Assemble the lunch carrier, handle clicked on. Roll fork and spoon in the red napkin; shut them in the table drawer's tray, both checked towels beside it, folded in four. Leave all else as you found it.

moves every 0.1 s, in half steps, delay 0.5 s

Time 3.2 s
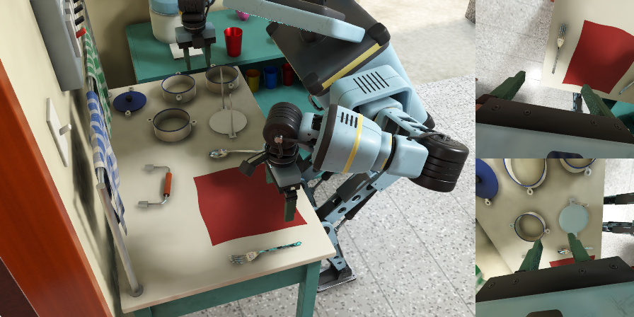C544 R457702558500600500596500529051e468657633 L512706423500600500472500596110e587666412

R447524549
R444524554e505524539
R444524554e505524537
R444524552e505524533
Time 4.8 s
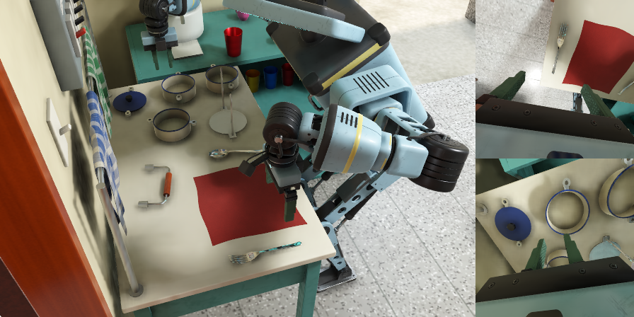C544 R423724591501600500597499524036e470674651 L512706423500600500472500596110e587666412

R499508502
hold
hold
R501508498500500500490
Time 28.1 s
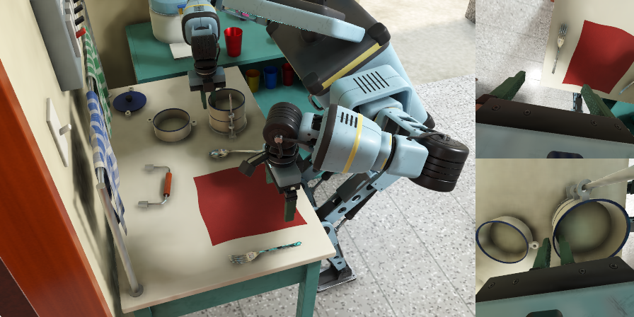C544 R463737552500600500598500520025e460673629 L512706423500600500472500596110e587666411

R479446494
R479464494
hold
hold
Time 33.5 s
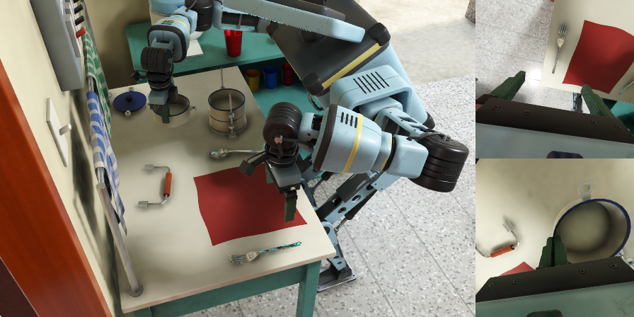C544 R432733532500600499518501598003e456681605 L512706423500600500472500596110e587666412

R516460515500534500500e509470517
R516458515500534500500e507480517
R514458515500532500500e508478515
R516460515501532498500
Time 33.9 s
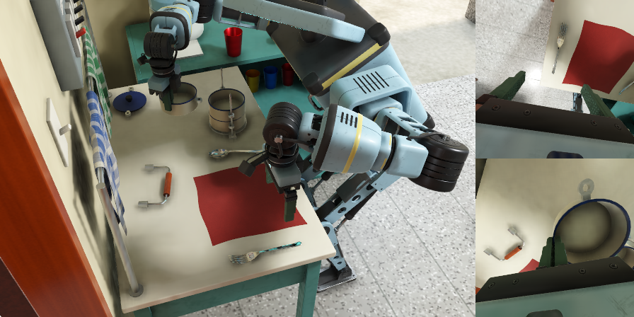C544 R435723535500600500542500591003e457675608 L512706423500600500472500596110e587666412

R521462515501534498500
R526470518500534500500
R531476522502534501500
R540484525502534499500
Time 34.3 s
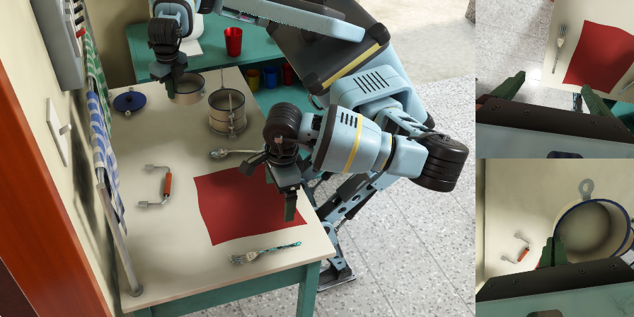C544 R438715538499600499564501577003e459669612 L512706423500600500472500596110e587666411

R546490527501532498500
R548494527500532500500
R550496528500534500500e515482534
R551504526501530498500e513484531
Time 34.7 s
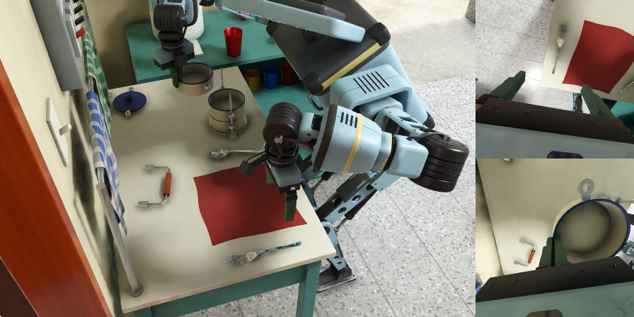C544 R443707542499600499581501558003e461664616 L512706423500600500472500596110e587666411

R547512523501524498500
R535524515500514500500
R524530510
R513520504
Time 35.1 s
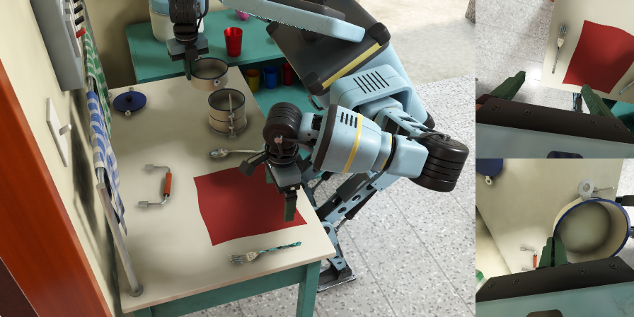C544 R453705548499600500593501536003e463661623 L512706423500600500472500596110e587666411

R504506501501500498500
hold
hold
R500500500
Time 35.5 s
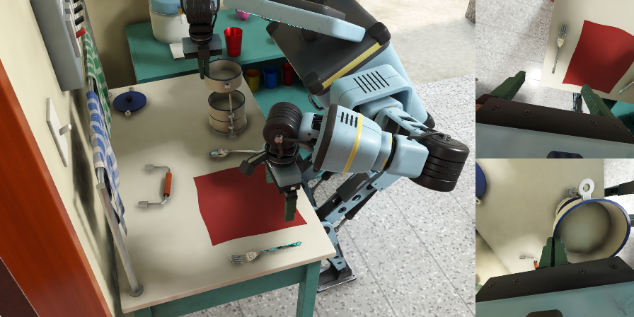C544 R462709552499600500598501522003e465659628 L512706423500600500472500596110e587666411

R500504500
R500508500
R500510500501500498500
R500512500
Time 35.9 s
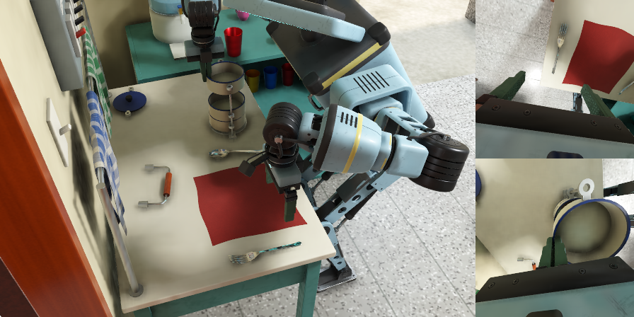C544 R463711552499600500598501521003e465661629 L512706423500600500472500596110e587666411

R500512500
R500510500
R500510500
R500510500
R500510500
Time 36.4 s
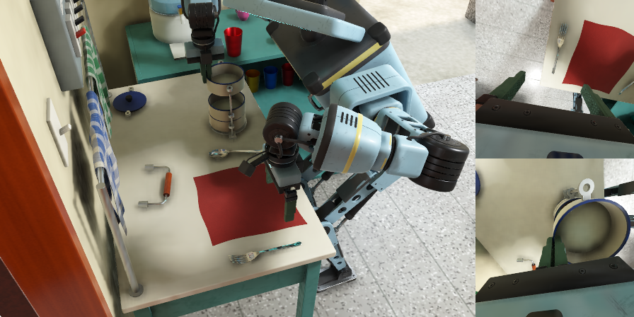C544 R463712552500600500598500522003e465661629 L512706423500600500472500596110e587666411

R500510500
R502512501
R502512501
R500510500
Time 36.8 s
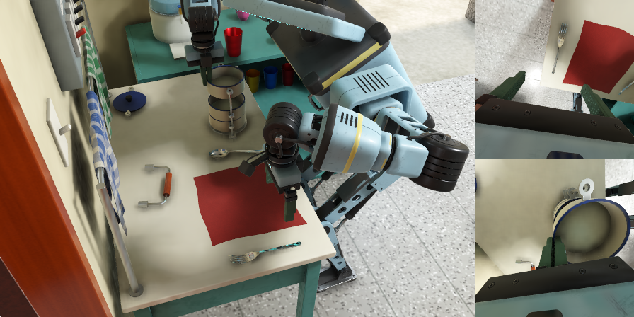C544 R463715552500600500598500522003e464663629 L512706423500600500472500596110e587666411

R500510500
R500510500
R500506500
hold
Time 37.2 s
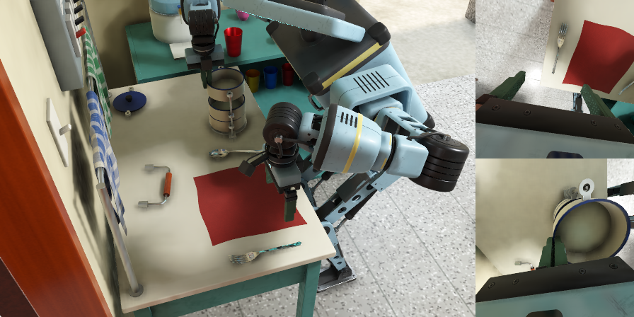C544 R463718552500600500598500522003e464664629 L512706423500600500472500596110e587666411

hold
R500516500
R500530500498500499500e498508506
R499524502
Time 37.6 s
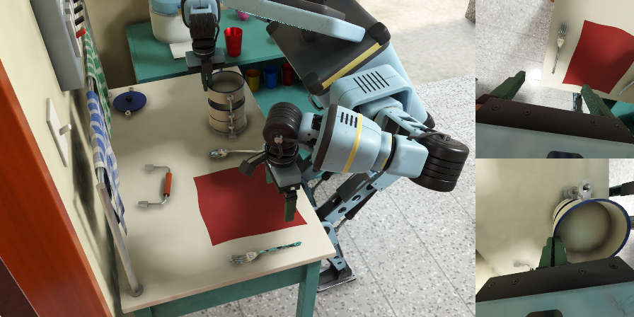C544 R463720552500600500598500522003e463665629 L512706423500600500472500596110e587666411

hold
hold
hold
hold
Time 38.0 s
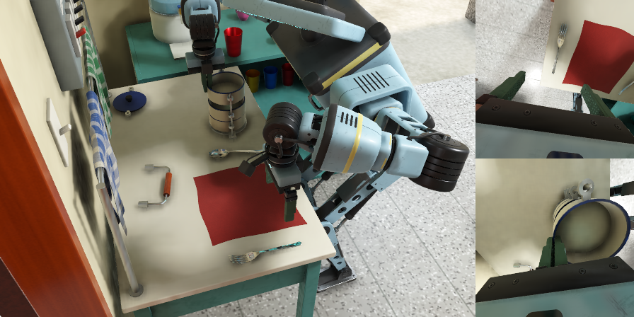C544 R463722552500600500598500522003e463666629 L512706423500600500472500596110e587666411

R500502500
R500504500
R500506500
R500506500
R500506500
R500506500
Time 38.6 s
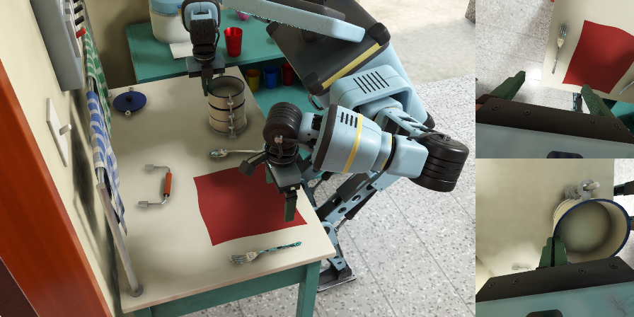C544 R463725552500600499598500522003e463666630 L512706423500600500472500596110e587666411

R500498500
hold
hold
hold
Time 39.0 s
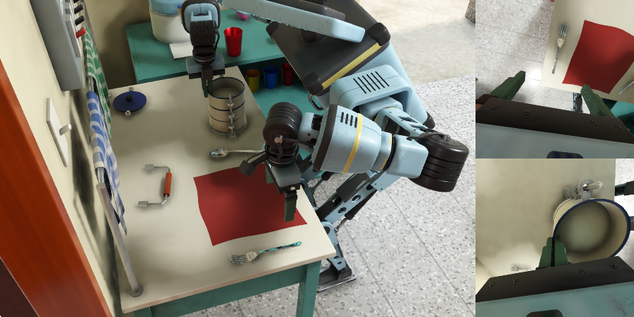C544 R463726552500600499598500522003e463667630 L512706423500600500472500596110e587666411

hold
hold
R500500500500500500527
hold
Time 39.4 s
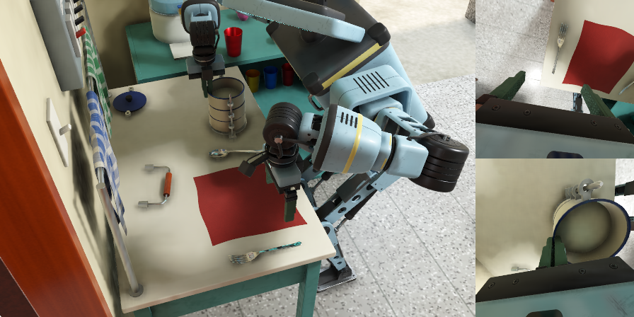C544 R463726552500600499598500522003e462667630 L512706423500600500472500596110e587666411

hold
hold
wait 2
R500490500
R500464500
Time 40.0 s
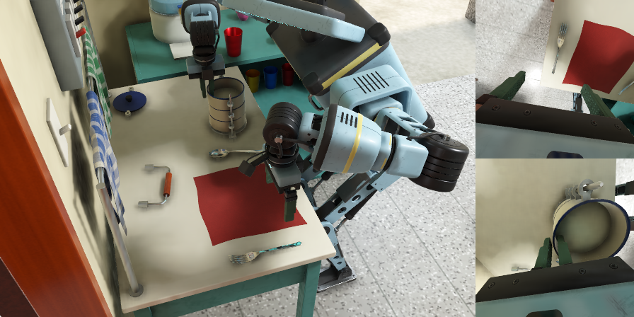C544 R463726552500600499598500522013e462667630 L512706423500600500472500596110e587666411

R496444499
R482440497
R476454497
R484478497
hold
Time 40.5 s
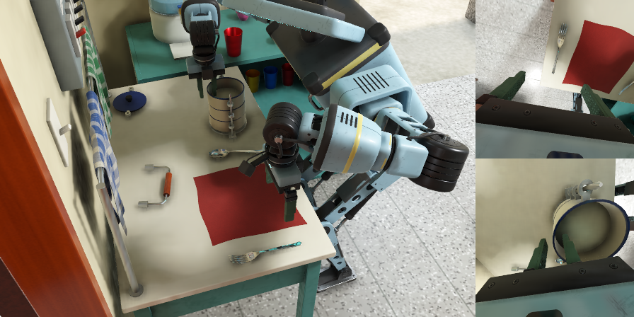C544 R463725552500600499598500522030e463667630 L512706423500600500472500596110e587666411

R500500500
hold
R495500503500498500516
R485500508500492500500
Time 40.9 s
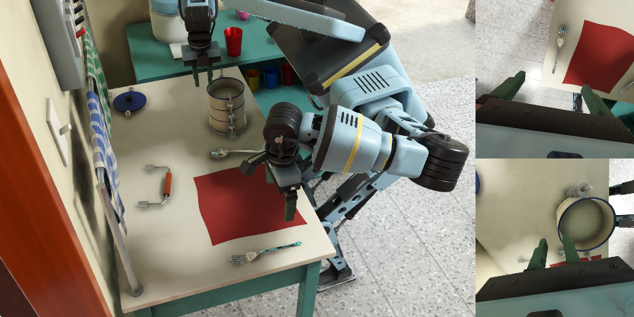C544 R460714552500600499598500522030e464663629 L512706423500600500472500596110e587666411

R473500513500484500500
R459500519502476501500
R451498523502470501500e500508513
R449498524500468500500
R446498525500468500500
